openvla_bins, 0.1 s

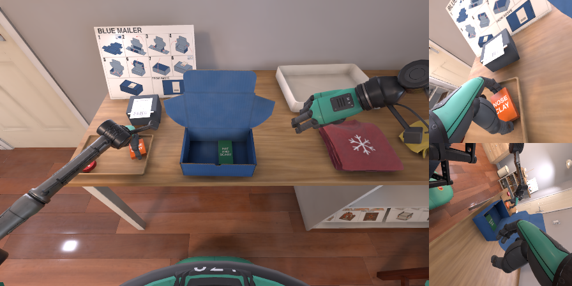R 259 -45 517, -6 24 97, -99 11 -9, 36, tips 15 21 124, 24 72 125, 6 72 125, -10 40 66, -21 39 60. L -292 17 702, -1 62 79, 40 72 -56, 72, tips 15 -3 124, 24 -90 125, 6 -90 125, -10 -40 66, -21 -39 59. Base. Head 0 49. Camera 584, 0 -61 -79

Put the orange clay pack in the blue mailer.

128 128 128 128 128 128 96 128 128 128 128 128 128 128 128 128 128 128 128 128 128 128 128 128 128 128 128 128 149 128 127 128 128 129 128 128 129 128 128 128 128 128 128 128 128 128 128 128 128
